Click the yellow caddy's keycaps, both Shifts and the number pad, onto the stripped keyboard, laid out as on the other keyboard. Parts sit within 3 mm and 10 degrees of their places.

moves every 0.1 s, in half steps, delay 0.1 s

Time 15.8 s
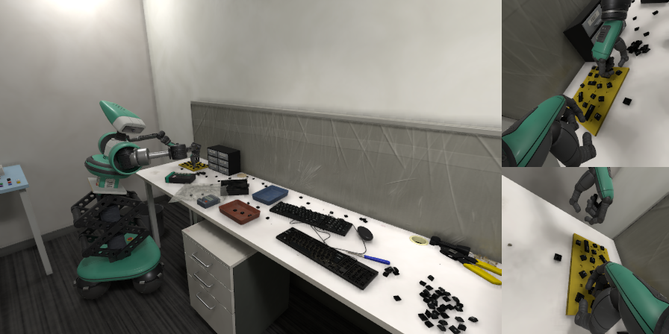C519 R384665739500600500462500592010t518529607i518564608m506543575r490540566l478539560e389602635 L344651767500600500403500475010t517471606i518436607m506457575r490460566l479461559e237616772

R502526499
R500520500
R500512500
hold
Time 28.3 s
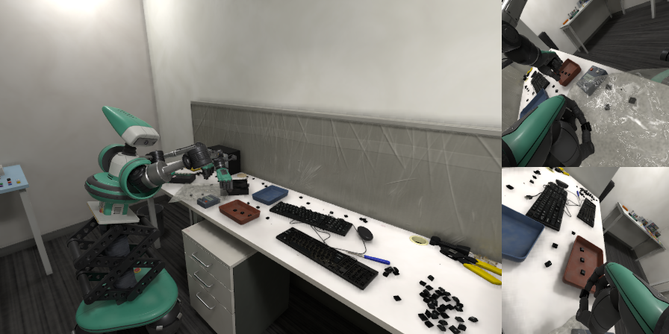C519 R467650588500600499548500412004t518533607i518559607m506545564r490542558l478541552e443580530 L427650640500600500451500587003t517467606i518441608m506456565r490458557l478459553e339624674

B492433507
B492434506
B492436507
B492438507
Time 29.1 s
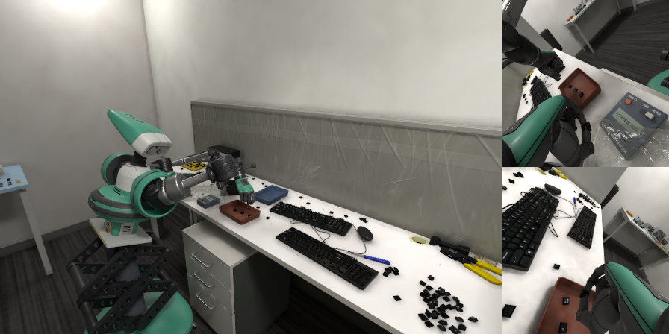C519 R496650549500600500552500414004t518533607i518559607m506545564r490542558l478541552e475580490 L455650600500600500448500585003t517467606i518441608m506456565r490458557l478459553e365624629

B494452505
B494456505
B495460504
B495464503
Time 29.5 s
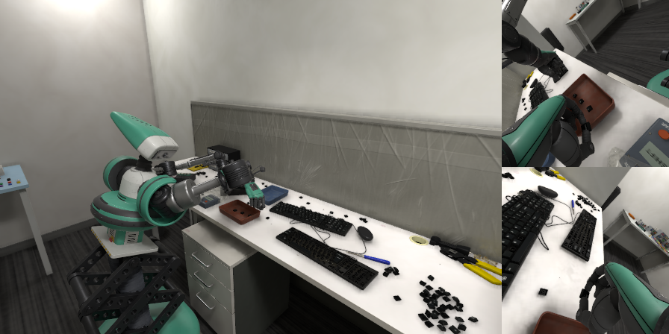C519 R510650533500600500553500415004t518533607i518559607m506545564r490542558l478541552e488580475 L467650583500600500446500584003t517467606i518441608m506456565r490458557l478459553e376624613

B496468503
B497473503
B497478503
B497483502
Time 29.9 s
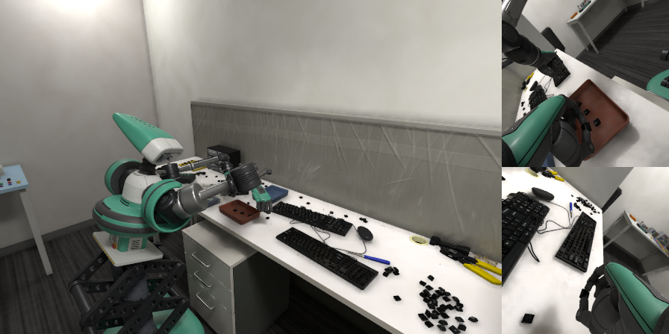C519 R517650524500600500554500416004t518533607i518559607m506545564r490542558l478541552e496580465 L474650573500600500446500584003t517467606i518441608m506456565r490458557l478459553e383624602

B498488501
B499493501
B500496501
B500496500
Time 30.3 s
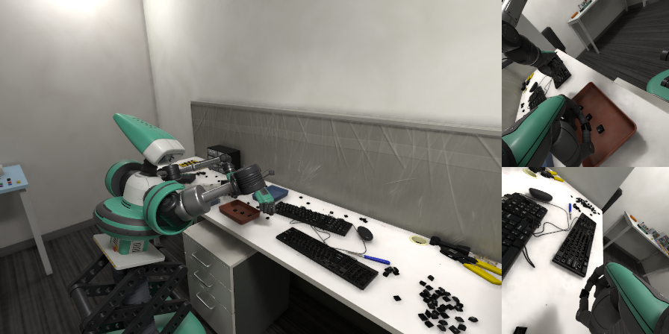C519 R520650521500600500554500416004t518533607i518559607m506545564r490542558l478541552e500580461 L476650570500600500445500584003t517467606i518441608m506456565r490458557l478459553e386624597

B499493500
B498487501
B498481503
Lt502496498 B497476503
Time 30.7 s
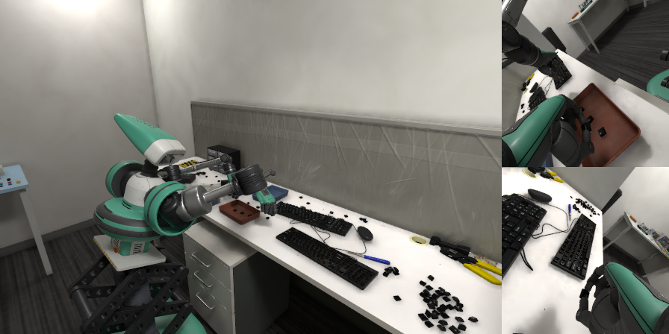C519 R522650518500600499554499416004t518533607i518559607m506545564r490542558l478541552e502580459 L478650568500600500445500584003t517467606i518441608m506456565r490458557l478459553e388624595

B496472503
B496468503
B496463504
B495459505
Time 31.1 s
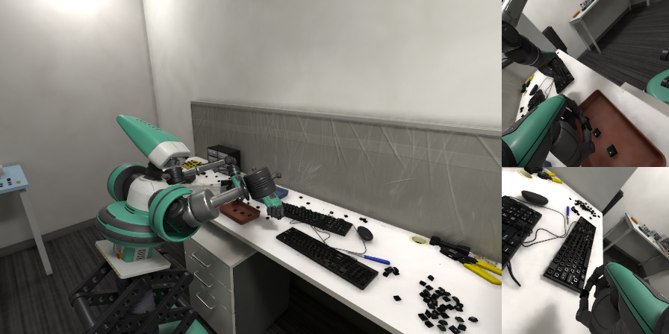C519 R529650510500600499555499417004t518533607i518559607m506545564r490542558l478541552e509580451 L485650559500600500444500583003t519466606i518441608m506456565r490458557l478459553e394624586

B494455505
B494451505
B493447506
B493444507
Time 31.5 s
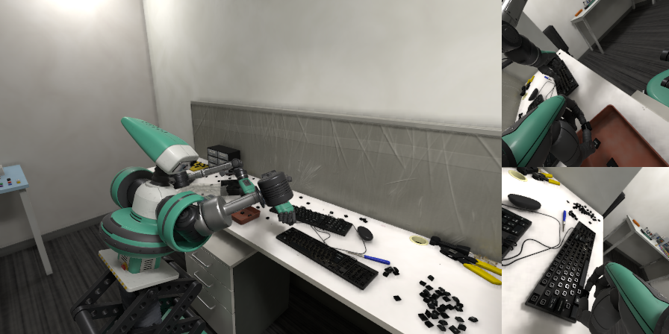C519 R539650499500600499556499417004t518533607i518559607m506545564r490542558l478541552e521580438 L495650547500600500443500582003t519466606i518441608m506456565r490458557l478459553e404624572

Lt500497499 B493442507
B493439507
B492437507
B491435507
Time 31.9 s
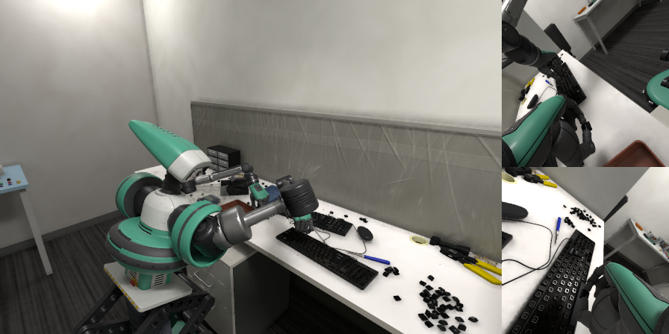C519 R554650483500600499558500419004t518533607i518559607m506545564r490542558l478541552e537580422 L509650530500600500442500581003t519467606i518441608m506456565r490458557l478459553e417624553

B491434507
B492432507
B492432507
B492431508
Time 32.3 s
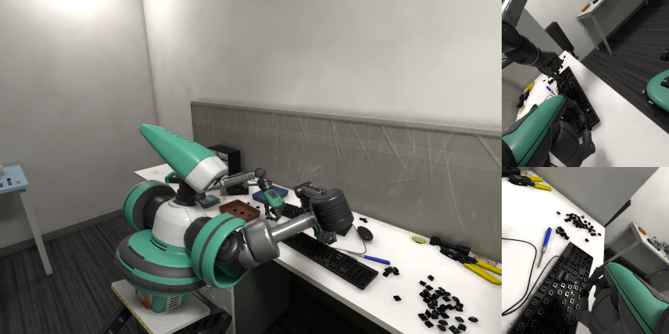C519 R574650462500600499560500420004t518533607i518559607m506545564r490542558l478541552e556580403 L527650508500600500440500580003t519467606i518441608m506456565r490458557l478459553e433624531

B491432508
B491432508
B492433507
B492434507
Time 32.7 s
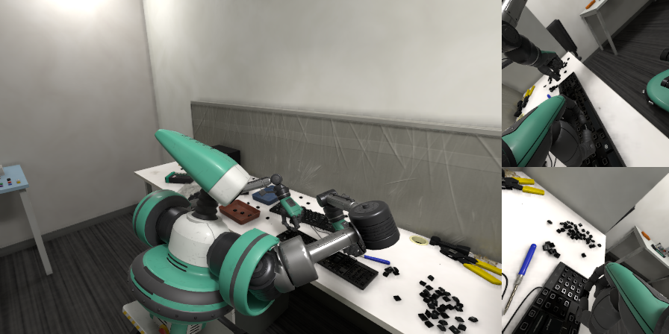C519 R592650443500600499562500421004t518533607i518559607m506545564r490542558l478541552e576580384 L544650488500600500438500578003t519467606i518441608m506456565r490458557l478459553e450624510

B492436507
B492438507
B493440507
Rt500504498i501496499 B493442506
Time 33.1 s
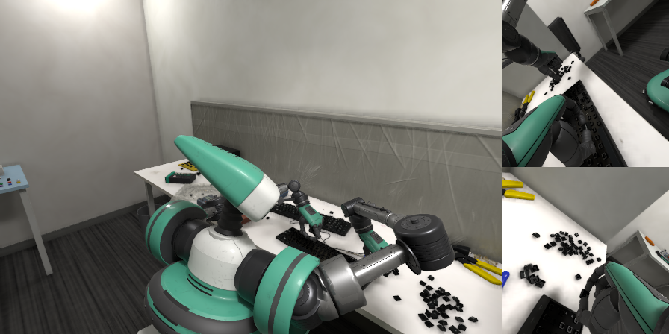C519 R610650426500600500563500423004t518533607i518559607m506545564r490542558l478541552e595580367 L561650471500600500436500577003t519467606i518441608m506456565r490458557l478459553e467624490

B493445506
B493449506
B494453506
B495457505
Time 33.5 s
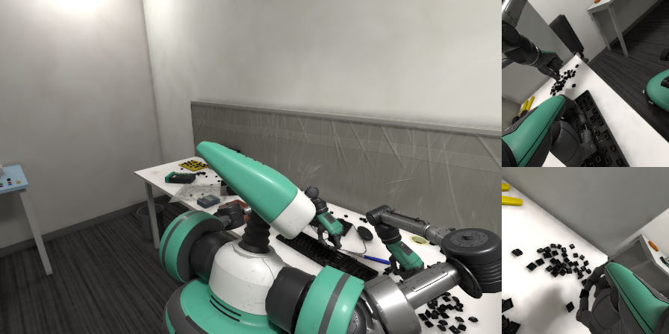C519 R624651414500600500565500424004t518533606i519559608m506545564r490542558l478541552e611580353 L574650457500600500435500576003t519467606i518441608m506456565r490458557l478459553e481624473

B495461504
Lt499497499 B495465503
B496469503
B497474503
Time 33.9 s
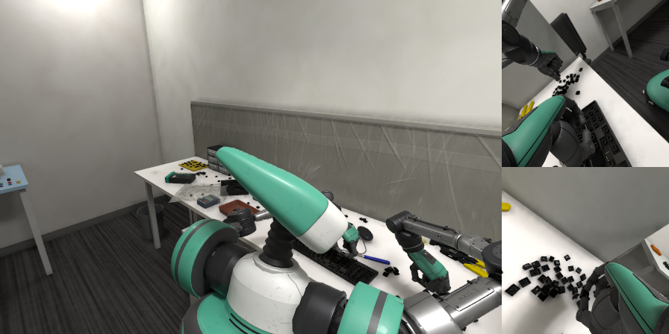C519 R635651404500600499566500424004t518533606i519559608m506545564r490542558l478541552e624580342 L585651447500600500434500575003t519467606i518441608m506456565r490458557l478459553e492624461

B497479503
B498484502
B499489501
B499494500
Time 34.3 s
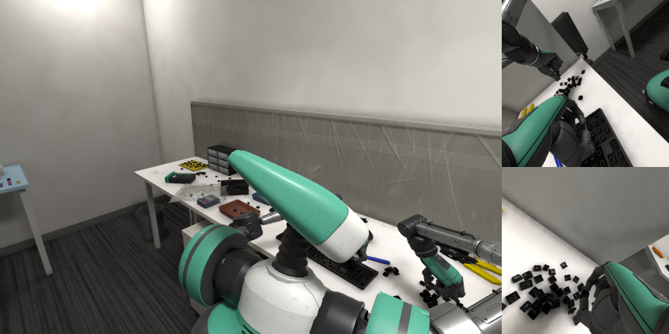C519 R642650398500600500566500425004t518533606i519559608m506545564r490542558l478541552e630580337 L591650440500600500434500575003t518467606i518441608m506456565r490458557l478459553e498624454

hold
hold
hold
hold
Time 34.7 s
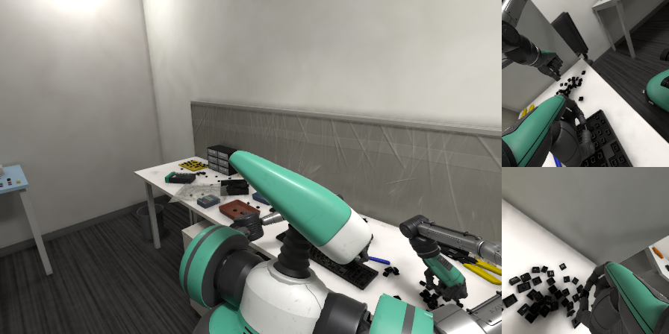C519 R642650397500600499566500425004t518533606i519559608m506545564r490542558l478541552e632580336 L592650440500600500434500575003t518467606i518441608m506456565r490458557l478459553e499624453

hold
hold
hold
L508504512
L517512525
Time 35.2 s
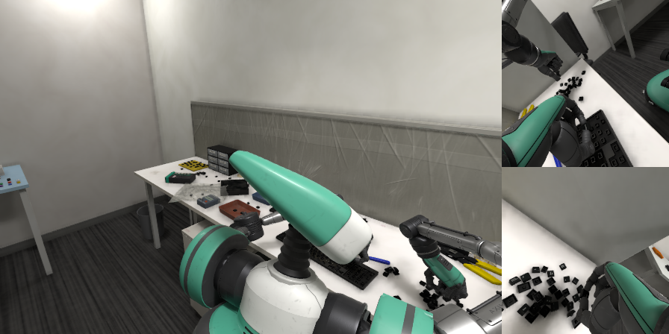C519 R642650397500600499566500425004t518533606i519559608m506545564r490542558l478541552e631580336 L592650440500600500434500575003t518467606i518441608m506456565r490458557l478459553e499624453

L525532536
L528552542502500499500
L522552529504500495500
L512538514506500495500
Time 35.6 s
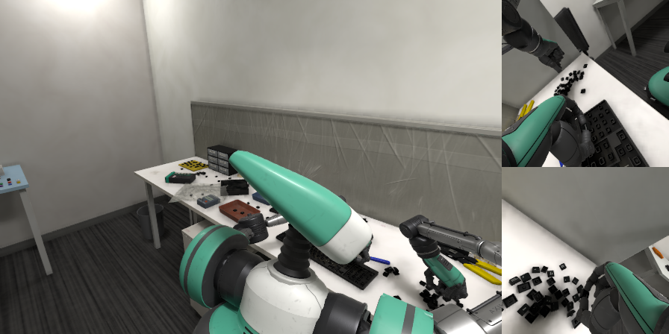C519 R642650397500600499566500425004t518533606i519559608m506545564r490542558l478541552e632580336 L597657447500600500434500575003t518467606i518441608m506456565r490458557l478459553e504625451

L503518505
hold
hold
hold
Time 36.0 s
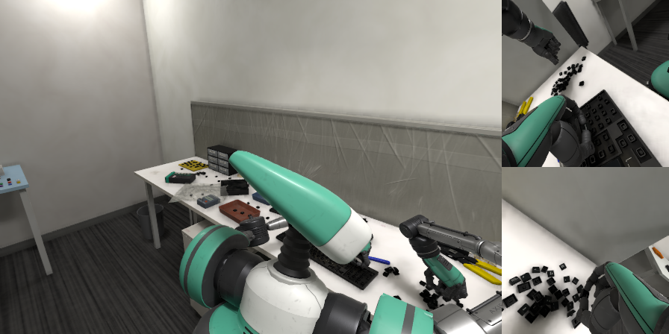C519 R642650397500600499566500425004t518533606i519559608m506545564r490542558l478541552e631580336 L598662449502600503434499575003t518467606i518441608m506456565r490458557l478459553e504627450

L500500500
hold
L500510500499500498500
L499518498
L497520499499500498500
L498516501
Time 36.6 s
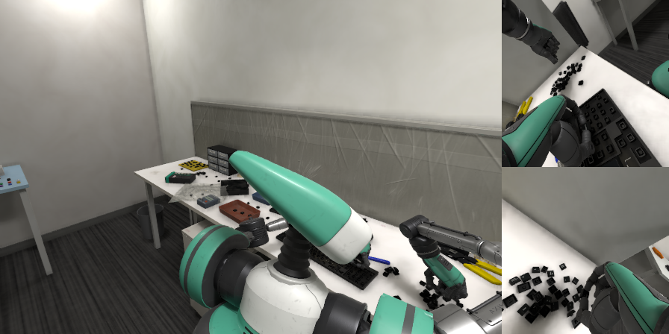C519 R642650397500600499566500425004t518533606i519559608m506545564r490542558l478541552e632580336 L598664449503600502434500575003t518467606i518441608m506456565r490458557l478459553e503628450

hold
hold
hold
hold
hold
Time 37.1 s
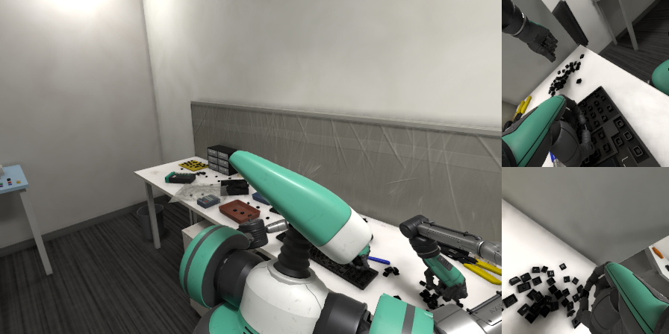C519 R642650397500600499566500425004t518533606i519559608m506545564r490542558l478541552e632580336 L598667449503600502434501575003t518467606i518441608m506456565r490458557l478459553e503629450

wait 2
Lt500498499i500502499
Lt501500500i500501500
Lt500501500i500499500
Lt500502500i500498500
Lt500503500i500497500
Lt500503500i500497500
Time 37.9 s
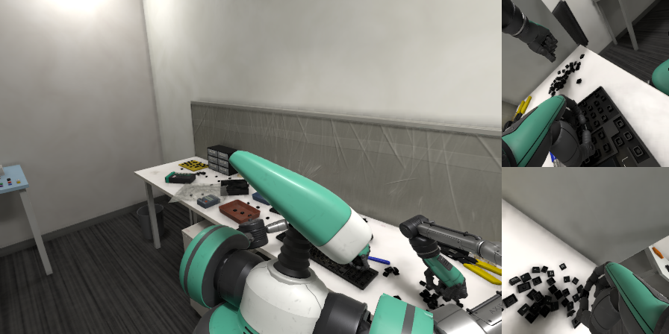C519 R642650397500600499566500425004t518533606i519559608m506545564r490542558l478541552e632580336 L598667449503600502434501575005t518468607i518440608m506456565r490458557l478459553e503629450

Li500496500m500500502r500501502l500501501
Lm500501505r500502503l501502503
Rt501503499i501495497 Lm500500506r500503504l501502503
Lm500500506r500502504l501502503
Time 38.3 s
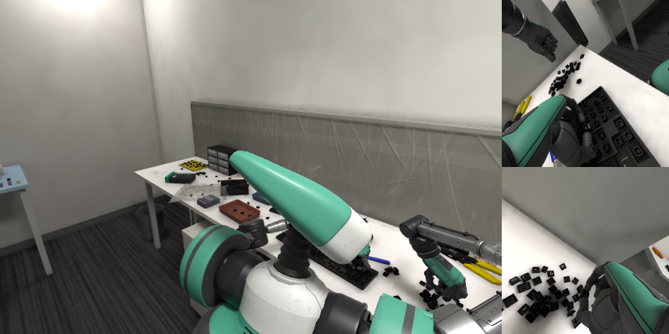C519 R642650397500600499566500425004t518533606i519559608m506545564r490542558l478541552e632580336 L598667449503600502434501575010t518471607i518436608m506456567r490459559l478460554e503629450

Lm500500505l500500502
Lr500500502l500500502
Lr500500502
L500490500r500500502l500500502
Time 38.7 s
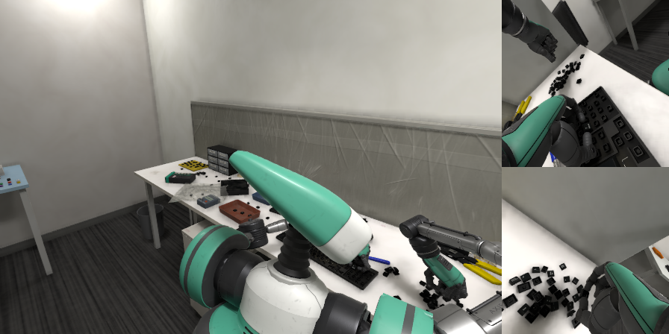C519 R642650397500600499566500425004t518533607i519558607m506545564r490542558l478541552e632580336 L598667449503600502434501575010t518471607i518435608m506457573r490461563l479461557e503629450

L499478498
L504476491494500496500r500499501
L510486479481500489500r500499501l500500501
L512498476478500489500
